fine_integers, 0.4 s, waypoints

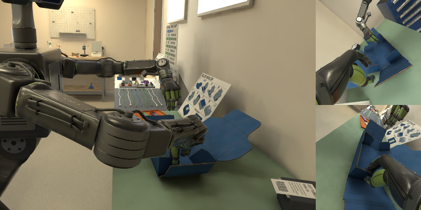R 488 -75 47, -9 13 -99, 18 98 11, 0, tips 12 39 123, 22 49 124, 6 53 126, -10 43 56, -22 41 51. L 540 236 166, 11 -21 -97, -1 98 -21, 35, tips 15 -22 124, 23 -72 126, 6 -72 126, -10 -40 66, -21 -39 60. Base. Camera 273 -841 473, 19 95 -26, 98 -18 4
48765,-7472,4702,-2636,-30214,-1850,0,1246,3879,12325,2224,4943,12374,554,5257,12608,-1016,4288,5566,-2189,4142,5103,53999,23571,16557,-307,30109,-3183,3494,1477,-2199,12441,2330,-7206,12569,607,-7179,12557,-978,-4019,6579,-2146,-3949,5970,0,0,0

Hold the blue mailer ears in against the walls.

48583,-7543,3936,-1238,-31097,-2077,0,1859,5959,11520,2086,4269,12078,502,3919,11903,-1030,4315,5542,-2115,4053,5185,58176,16526,13363,-430,30256,-142,3530,1487,-2182,12442,2327,-7211,12567,680,-7222,12554,-979,-4018,6530,-2129,-3950,5982,1,0,1
